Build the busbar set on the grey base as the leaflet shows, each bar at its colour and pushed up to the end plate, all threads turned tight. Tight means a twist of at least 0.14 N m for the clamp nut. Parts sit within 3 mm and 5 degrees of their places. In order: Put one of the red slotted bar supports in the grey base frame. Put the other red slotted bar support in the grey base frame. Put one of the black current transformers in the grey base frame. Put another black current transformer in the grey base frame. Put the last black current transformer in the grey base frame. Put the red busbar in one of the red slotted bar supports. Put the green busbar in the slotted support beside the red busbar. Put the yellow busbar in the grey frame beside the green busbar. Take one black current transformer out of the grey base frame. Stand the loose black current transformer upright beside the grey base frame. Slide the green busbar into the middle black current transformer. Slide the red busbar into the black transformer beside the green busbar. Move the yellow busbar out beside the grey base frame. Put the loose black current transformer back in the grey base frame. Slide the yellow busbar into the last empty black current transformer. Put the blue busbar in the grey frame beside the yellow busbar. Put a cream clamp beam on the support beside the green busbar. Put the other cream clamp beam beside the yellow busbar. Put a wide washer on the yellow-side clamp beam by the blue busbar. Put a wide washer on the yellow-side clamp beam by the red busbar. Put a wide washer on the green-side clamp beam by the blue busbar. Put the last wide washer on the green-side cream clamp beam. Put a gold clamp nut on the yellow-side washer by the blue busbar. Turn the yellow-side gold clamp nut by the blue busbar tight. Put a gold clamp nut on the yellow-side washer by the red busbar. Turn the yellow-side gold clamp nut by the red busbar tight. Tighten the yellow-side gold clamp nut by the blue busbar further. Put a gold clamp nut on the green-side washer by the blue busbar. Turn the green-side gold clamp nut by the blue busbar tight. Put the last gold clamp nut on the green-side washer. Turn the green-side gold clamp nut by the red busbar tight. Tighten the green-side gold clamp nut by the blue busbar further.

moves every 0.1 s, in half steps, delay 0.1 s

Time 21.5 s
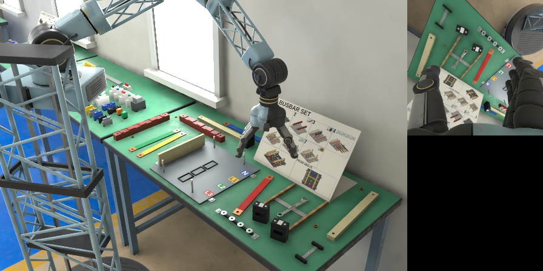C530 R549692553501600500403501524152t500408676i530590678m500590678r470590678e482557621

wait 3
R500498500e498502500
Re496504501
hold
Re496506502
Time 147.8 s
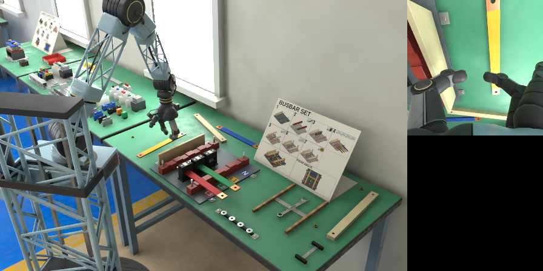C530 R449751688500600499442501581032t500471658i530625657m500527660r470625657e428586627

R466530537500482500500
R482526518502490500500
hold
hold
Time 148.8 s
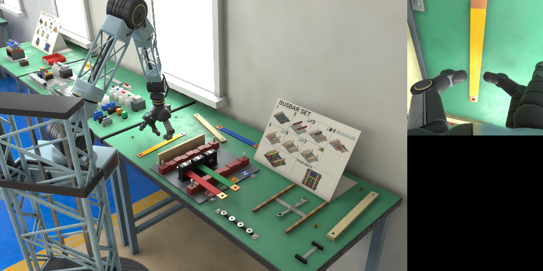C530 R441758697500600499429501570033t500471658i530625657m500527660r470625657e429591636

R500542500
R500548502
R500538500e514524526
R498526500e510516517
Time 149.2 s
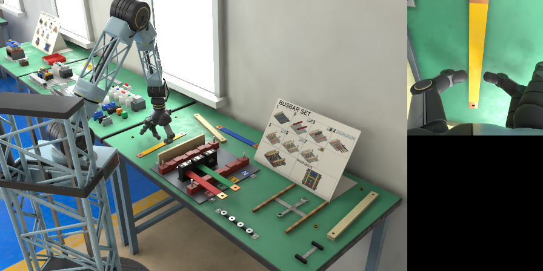C530 R441765697500600499429501571033t500471658i530625657m500527660r470625657e431595641

R500518500
hold
hold
R500504500
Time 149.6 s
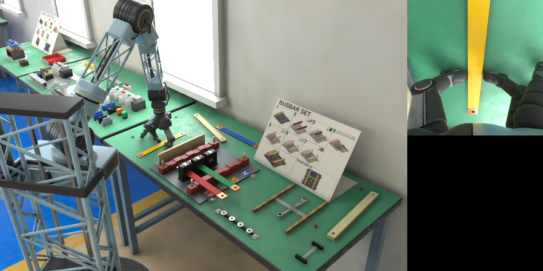C530 R441769697500600499429501570032t500471658i530625657m500527660r470625657e432598643

R500506500
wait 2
R500500500t500503500m500497501
R500496500t500507500m500494501
R502494500t500510500m500491500
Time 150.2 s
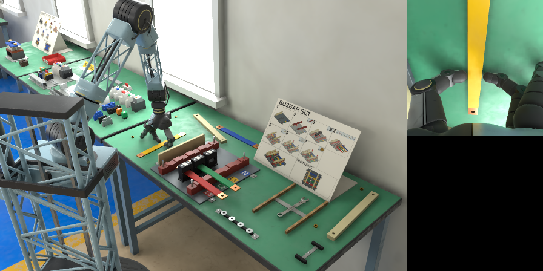C530 R441769697501600499429501570031t500471658i530625657m500526660r470625657e432598644

Rt500510500m500489500
R500498500t500500499i500499501m500496498r500499501
Ri500496503r500496504
Rt500499497i500495504r500495504
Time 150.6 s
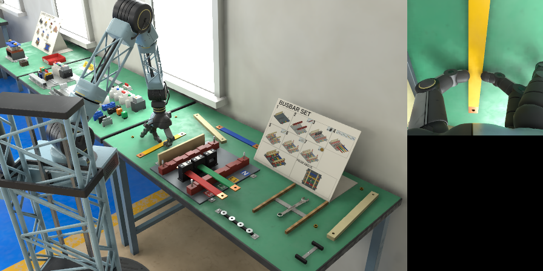C530 R441768697500600500429501571022t500477660i530625657m500522661r470625657e432597643

Rt500504498i500495504m500493498
Rt500505498i500495504m500493498r500497503
R500500500i500495504r500495504
Rt500506497i500495504m500492496r500494504
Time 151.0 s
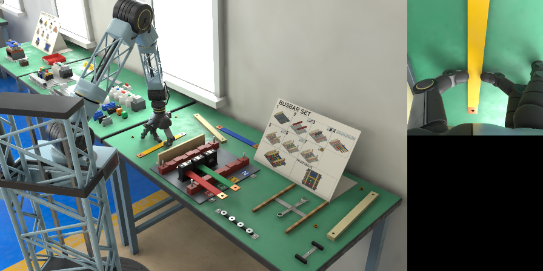C530 R441768697500600499429501570022t500475658i530619662m500521660r470620661e432597643

Ri500496503m500491496r500497503
Rt500507497i500496503m500490496r500495503
Ri500495503m500489495r500495504
R500500500
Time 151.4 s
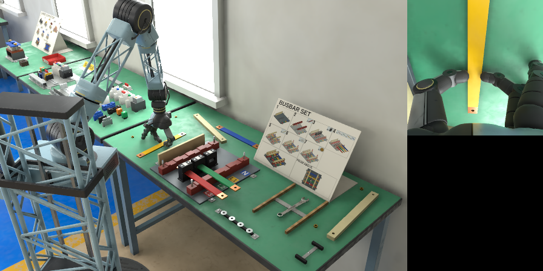C530 R441768697500600500429500570022t500475658i530616664m500521660r470616664e433597642

Rt500509496i500495503m500488494r500495504
R500498500i500495504m500487494r500496502
Rt500510495m500486493r500497502
R500496500i500494504m500485492r500496502
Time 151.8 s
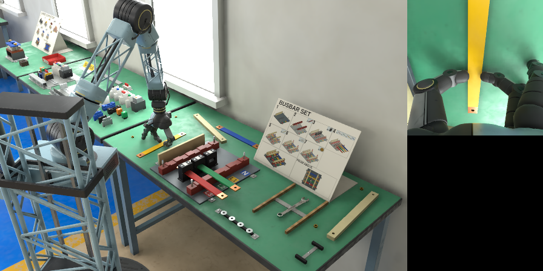C530 R441768697500600500429500570021t500476658i530613666m500521661r470614666e433597642

R502494498t500511494m500483491r500494504
R502494498
R500494500i500495503m500482491r500494504
R500490500t500512494i500495503m500481490r500494504
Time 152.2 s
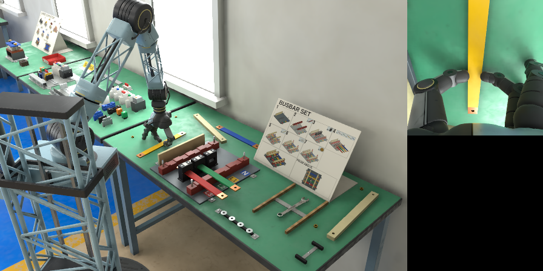C530 R441767697500600500429500570021t500476659i530610668m500521661r470610668e433597641

R500486500
R500472500t500513493i500496503m500480489r500496502
R500456500
R501444496t500514492i500496502m500479488r500497501
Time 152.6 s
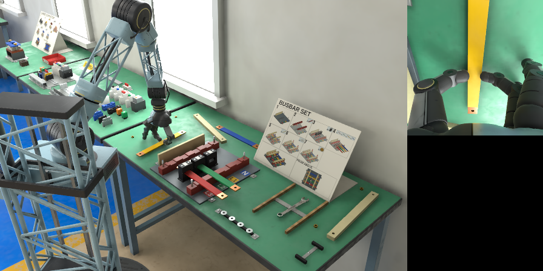C530 R441764697500600500429500570021t500476659i530605671m500520661r470605672e431595640

R505440489500504500500i500498501m500478487r500497502
R514440480500510500500t500515491i500498501r500497502
R520440465498514500500i500497501m500477486r500497502
R531438447498520500500
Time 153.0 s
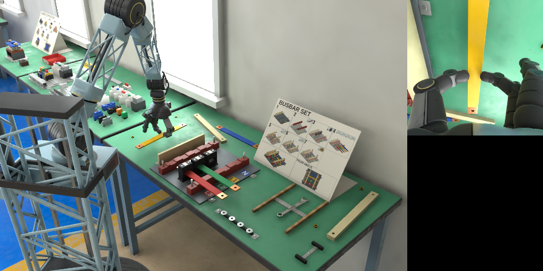C530 R443750694501600500433501574021t500476659i530602673m500520661r470601674e426586628

R540438434500526500500t500516490i500496502m500475485r500497501
R549444427500530500500
R557452426498532500500t500517490i500497501m500474484r500497501
R565462429498532500500
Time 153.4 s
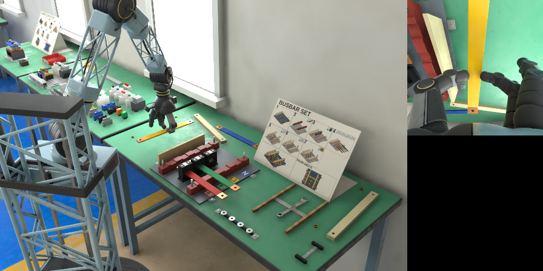C530 R450740681501600500446501584021t500476659i530598675m500520661r470598675e421579616

R571470428500532500500
R575480428500534500500
R578488431498534500500i500499501r500498501
R582494435498532500500
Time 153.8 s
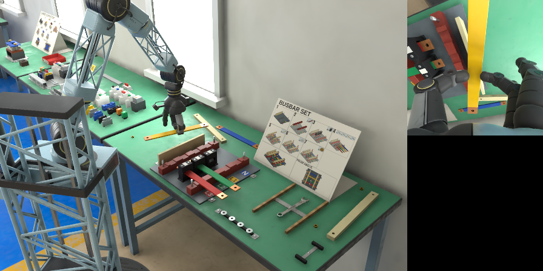C530 R467733664500600500471500596021t500476659i530595676m500520661r470596675e420576605

R582496435500532500500
R582496433500532500500
R582496435498532498500e531510478
R582498435498534498500e534512479
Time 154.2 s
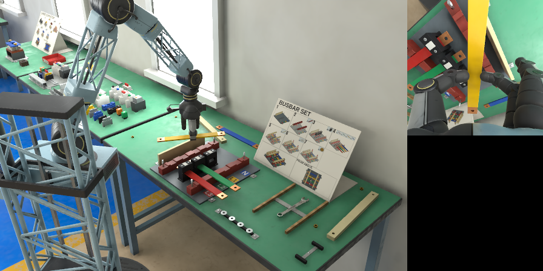C530 R485733649499600500495500600021t500476659i530595676m500520661r470595676e426578600

R582498433500536500500e530514482
R578500433500536500500e530514486
R578500433500538498500e532516486
R578504431498540498500
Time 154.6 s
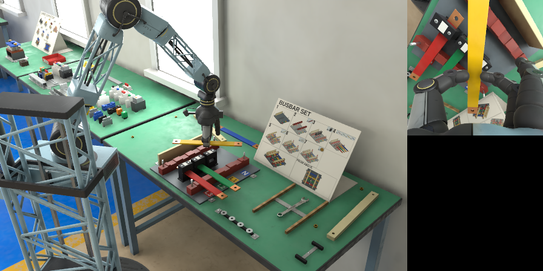C530 R502733635499600500522501598021t500476659i530594676m500520661r470595676e434581597

R576508430498542498500
R574512432500544498500
R570518434500544498500
R564526437500542500500
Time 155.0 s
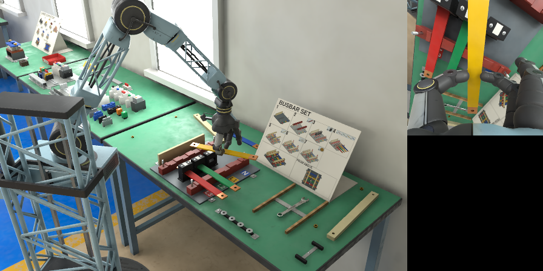C530 R517735622499600499548501588021t500476659i530594676m500520661r470595676e440584595

R559532444500542500500
R548546453500534498500
R534556465500526498500
R518552482500514498500
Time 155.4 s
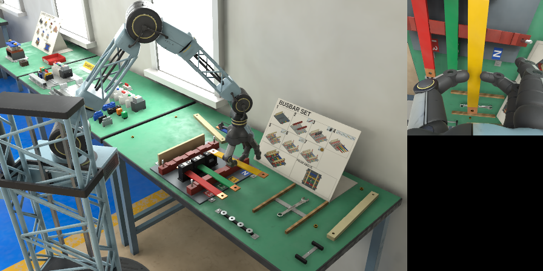C530 R529743609499600500572501569021t500476659i530594676m500520661r470595676e450592593

R505538493
R498518500
hold
hold
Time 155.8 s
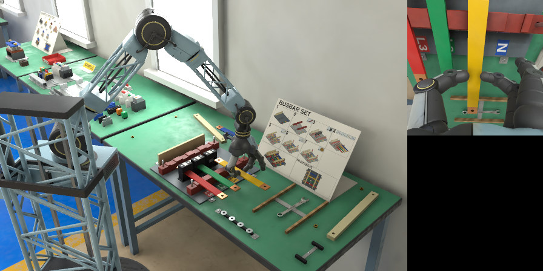C530 R532752606499600500576501564021t500476659i530594676m500520661r470595676e456597594

hold
hold
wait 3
R495506507500500502500
R491514511
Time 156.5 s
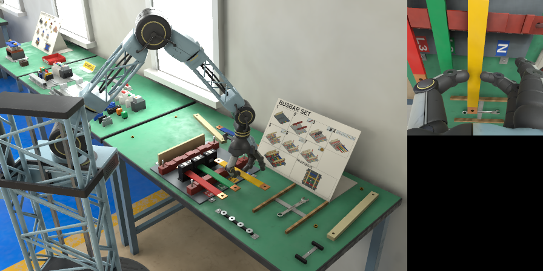C530 R532752607500600500576500565021t500476659i530594676m500520661r470595676e456597594

R490516515500500502500
R488512516500498502500
R482508518
R481502521
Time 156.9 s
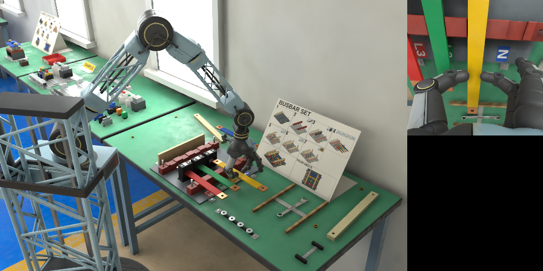C530 R530756609498600500576502565021t500476659i530594676m500520661r470595676e458598595

R482498518
R486498516502500502500
R491500511505500505500
R495500507507500505500
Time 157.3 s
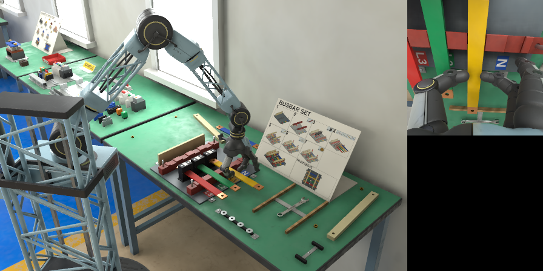C530 R526757614497600501576502565021t500476659i530594676m500520661r470595676e457598597

R498500500
Rt500518489m500475485
hold
hold
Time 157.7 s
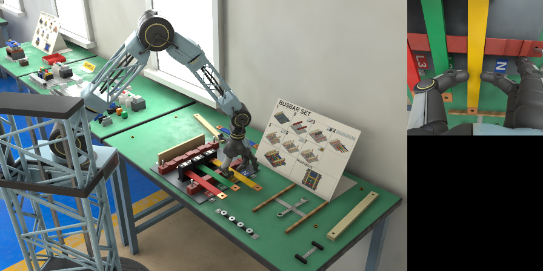C530 R526757614495600503576501565021t500476659i530594676m500520661r470595676e458599595

R498498500501500494500t500513492m500481489
R498498500500500488500t500505498m500493497
R498496500501502490500t500499500m500499500
Rm500501500
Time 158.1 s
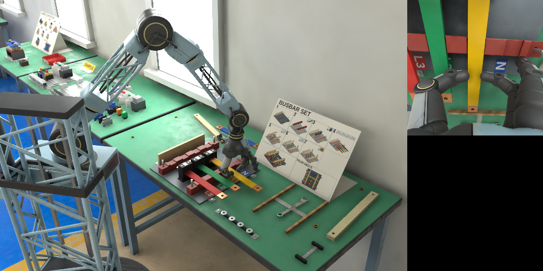C530 R526758614500600504576498565021t500476659i530594676m500521662r470595676e457597595

R500498500500500498500t500498500
R502500498t500498500m500502500
R510502485t500496499i500514493m500504499r500514493
R522504471t500498499i500517491r500520489
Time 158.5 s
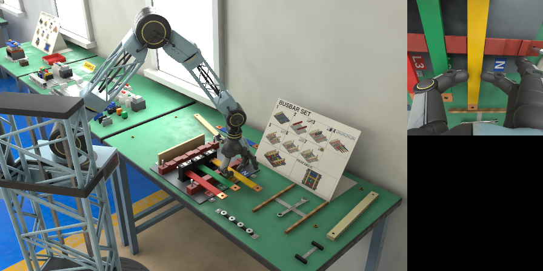C530 R526757614502600504576496565023t500475659i530594676m500521662r470595676e456597596

R532504464t500500499i500517490m500502499r500522486
R532504464t500504499i500519486m500496499r500518486
R528504468t500507499m500494499
R522504471
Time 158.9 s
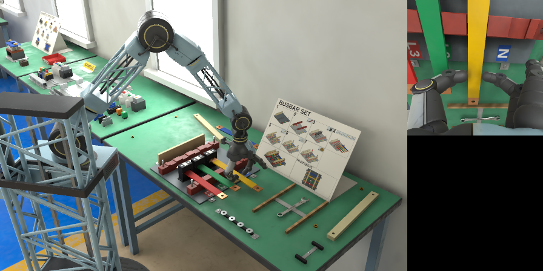C530 R532758607502600504576496565026t500474658i530615665m500524661r470618662e459599592

R516502484t500500501m500495500
Rt500500499m500497498r500501500
R500500500t500505496i500497502m500489494r500497503
Rt500512493i500493506m500482489r500493506
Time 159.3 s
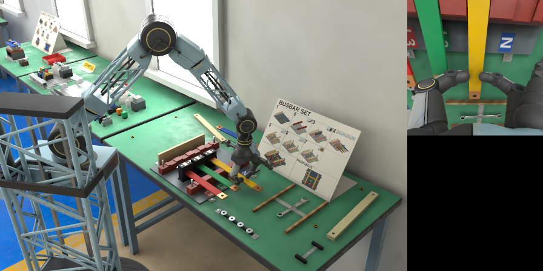C530 R535759603502600504576496565016t500477658i530624658m500517659r470625657e461601589

Rt500513493i500492506m500482489r500493506
Rt500513495i500492506m500486494r500492506
Rt500498504i500507494m500511509r500506495
Rm500511508
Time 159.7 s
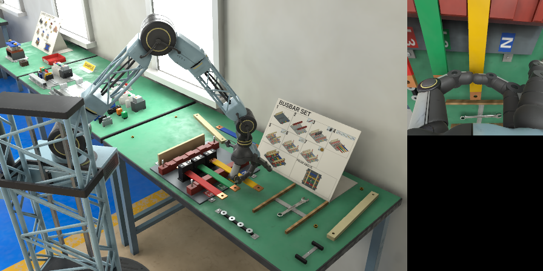C530 R535759603502600504576496565000t500485654i530615664m500504652r470617663e461601589

Rt500497503i500508493
hold
hold
hold
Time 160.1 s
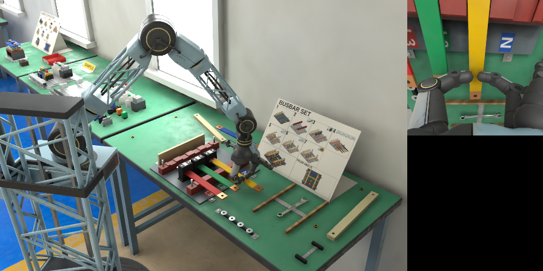C530 R535759603502600504576496565007t500484657i530624657m500514660r470625657e460600589

hold
Rt500498501
hold
R498498502
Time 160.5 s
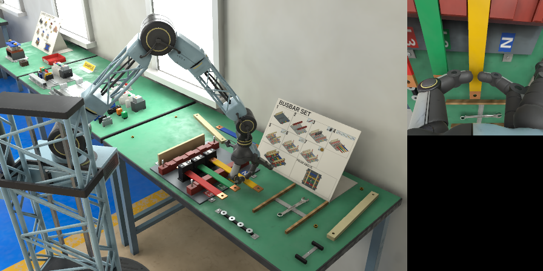C530 R535759603502600504576496565008t500483657i530624657m500515660r470625657e460600589

R495496507
R491494511t500500501
R488494514t500501500
R482496518
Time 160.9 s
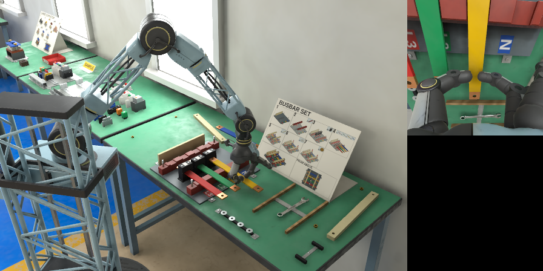C530 R533758605502600504576496565010t500482658i530624657m500515660r470625657e459599591

R479498525
R477500527
R475500527
R477498525
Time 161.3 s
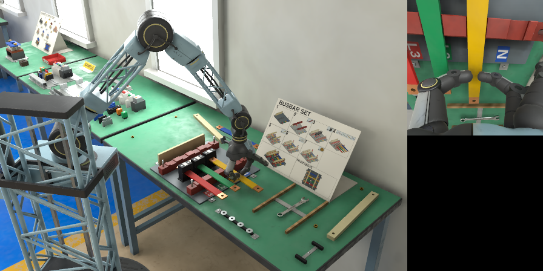C530 R530758609502600503576496565009t500483658i530624657m500515660r470625657e458598593

R481498523
R488500514
hold
hold
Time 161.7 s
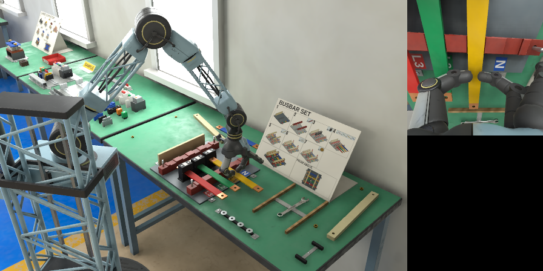C530 R526757614502600503576496565009t500483658i530624657m500515660r470625657e456597596

hold
Rt500497500m500503500
Rt500493500m500507500
Rt500491500m500508500
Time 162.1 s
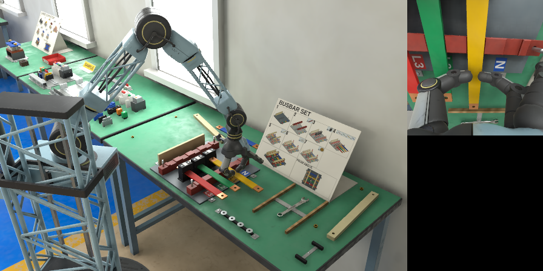C530 R526757614502600504576496565014t500480658i530624657m500518660r470625657e456597596

hold
hold
hold
Rm500501500
hold
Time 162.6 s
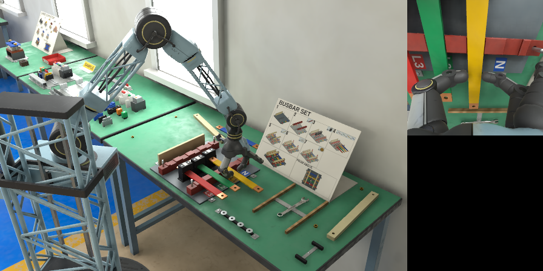C530 R526757614502600504576496565027t500474658i530624657m500524660r470625657e456597596

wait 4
R512502484
R524504471
R530506464
R530504464t500503500m500498500
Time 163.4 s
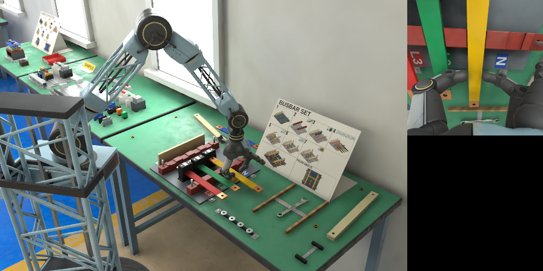C530 R528758611502600503576496565027t500473658i530624657m500524660r470625657e457598594

R528504468t500506500m500495500
R524506471m500495500
R514502484t500504500m500495500
R503500496t500503500m500495500
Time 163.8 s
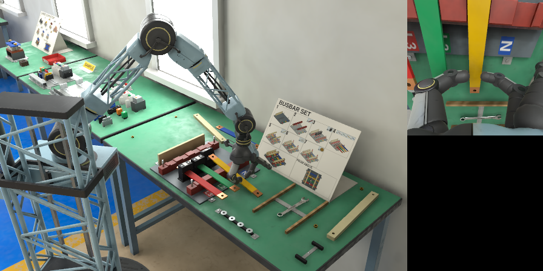C530 R535759603502600504576496565018t500478658i530624657m500520660r470625657e461601590

Rt500503500
R500500500t500503500
Rt500502498i500498502m500494497r500498501
Rt500500499i500501500m500499500r500499500
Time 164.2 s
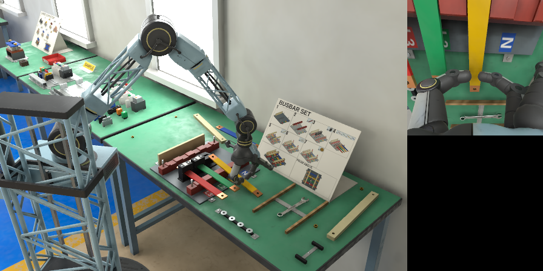C530 R535759603502600504576496565012t500481658i530624657m500516660r470625657e461601590

Rt500501499i500500501m500498499
Rt500501500i500501500m500502501r500502499
R496496502
R495494505
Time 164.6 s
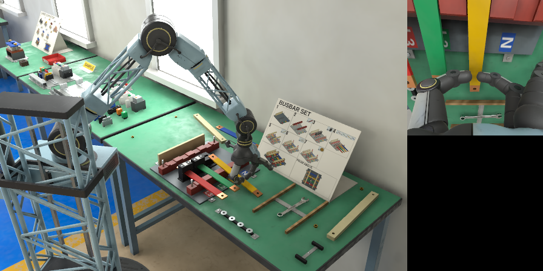C530 R535759603502600504576496565008t500482657i530625657m500513659r470624657e461601590

R491494509
R490496513
R484496520
R479498525
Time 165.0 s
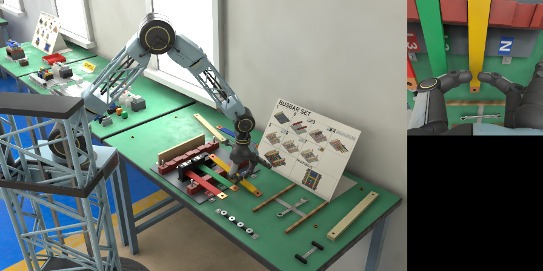C530 R533758606502600504576496565009t500482658i530625657m500515660r470625657e459599591

R475498527
R473500528
R477500525
R481498523
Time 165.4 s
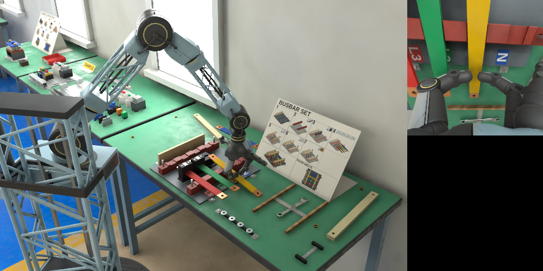C530 R528758612502600503576496565009t500482658i530625657m500515660r470625657e457597595

R488498514
hold
hold
hold
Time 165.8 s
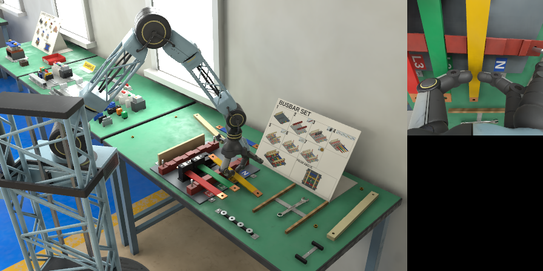C530 R526758614502600503576496565009t500482658i530625657m500515660r470625657e456597596

Rt500497500m500504500
Rt500493500m500508500
Rt500492500m500509500
hold
